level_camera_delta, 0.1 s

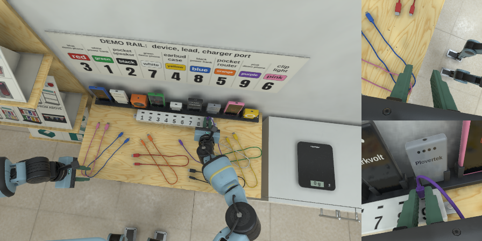R 127 1067 335, 11 48 87, 99 0 -12, 11. L -385 965 76, 41 91 1, 2 0 -100, 30. Base. Camera 1123, 0 95 30, 100 0 0

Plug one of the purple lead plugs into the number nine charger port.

R500506499500500500489 L500500500 B500500500
